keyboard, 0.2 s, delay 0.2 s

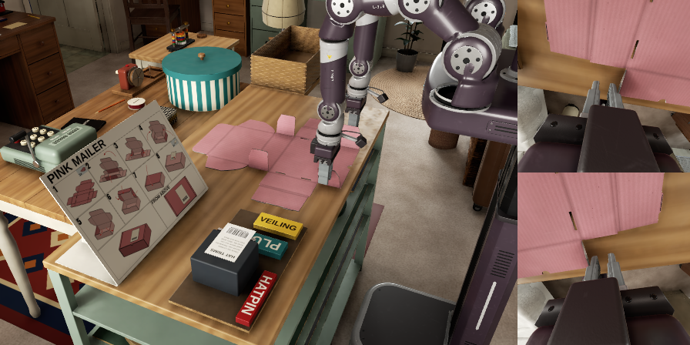R 317 771 1419, -1 100 0, 39 0 92, 18. L 187 772 1121, -1 100 0, 40 0 92, 18. Base. Camera 1689, 0 56 83, 100 0 0

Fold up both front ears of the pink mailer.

R> a9 f10 s21 L> d9 f9 w22
